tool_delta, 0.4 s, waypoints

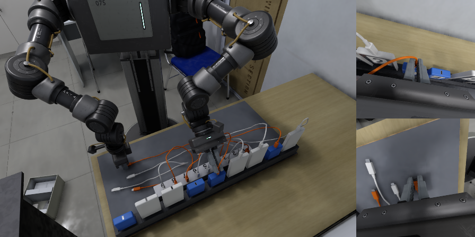R -252 756 448, 0 100 0, -38 0 93, 11. L 100 635 355, 33 64 -70, -91 1 -42, 7. Base. Camera 1529, -3 74 67, 100 5 0

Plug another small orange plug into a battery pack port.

R500500500500500500489 L486499513500500500493 B500500500
